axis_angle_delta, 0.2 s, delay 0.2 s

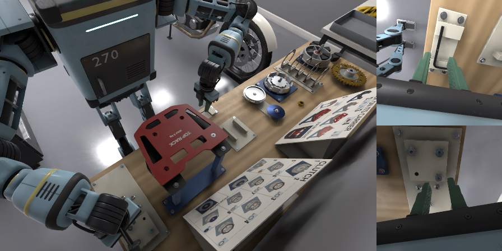R 551 -281 87, -1 0 -100, 26 -97 0, 31. L 319 248 61, 1 -1 -100, 100 -1 1, 31. Base. Camera 717 -216 771, -42 39 -82, 63 77 5

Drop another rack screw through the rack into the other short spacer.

right position: 0.0 0.0 -1.0; rotation: -0.07 -1.00 0.07 0.3
left position: 0.0 0.1 0.0
base: 0.0 0.0 0.0
